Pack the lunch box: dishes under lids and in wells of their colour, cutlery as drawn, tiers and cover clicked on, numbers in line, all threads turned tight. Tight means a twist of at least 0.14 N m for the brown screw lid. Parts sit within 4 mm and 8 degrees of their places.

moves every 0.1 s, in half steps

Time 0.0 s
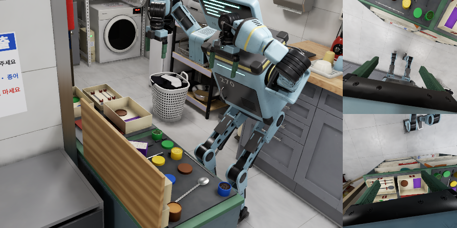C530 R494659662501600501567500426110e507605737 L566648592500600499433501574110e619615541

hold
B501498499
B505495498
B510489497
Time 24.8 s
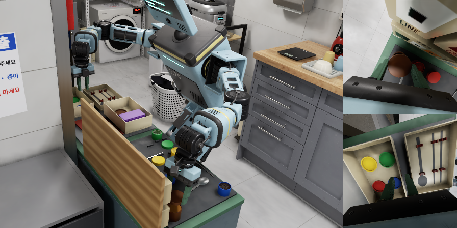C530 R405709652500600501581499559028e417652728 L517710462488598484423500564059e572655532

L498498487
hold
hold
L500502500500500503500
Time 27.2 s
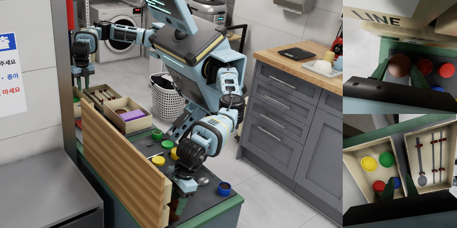C530 R405709652500600501581499559028e417651728 L516719462482598490453500588059e568660532

L502508499499552498500
L502508499499550498500
L503508498499532498500
hold
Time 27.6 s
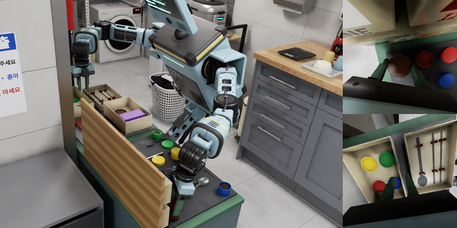C530 R405709652501600501581499559028e417651728 L516719462480598496479500598059e563660533

L503508498
hold
L504506499499498498500
L510500503500484500500
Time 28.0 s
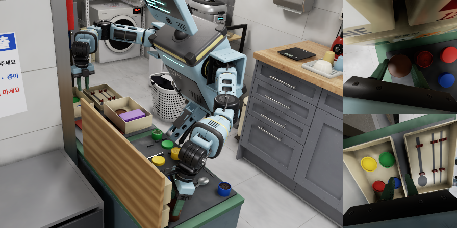C530 R405709652500600501581499559028e417651728 L516719462480598495479500598059e563660533

L516494508500466500500
L525490514500446500500
L531488520501430502500
L536492523501420502500e571482503
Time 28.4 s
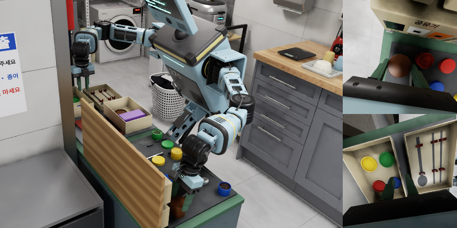C530 R405709652500600501581499559028e417651728 L521718465483598488445501583059e578659532

L537494525501414502500
L537494525501412502500
L534500520501426502500
L525508514500446500500
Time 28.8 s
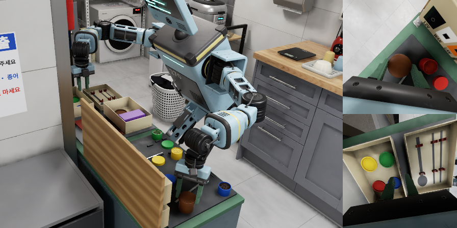C530 R405709652500600501581499559028e417651728 L529717470493598479406501533059e589657534

L513514508500470500500
L505512504500488500500
L501508502
hold
hold
